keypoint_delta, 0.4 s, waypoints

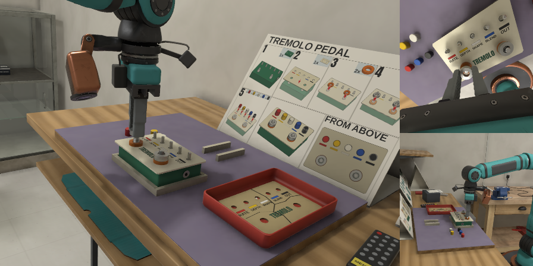R -94 220 602, 0 100 0, 38 0 -92, 22. Camera 312, 4 34 94, 99 -11 0

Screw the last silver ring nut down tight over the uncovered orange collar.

R500514500508500480492501521
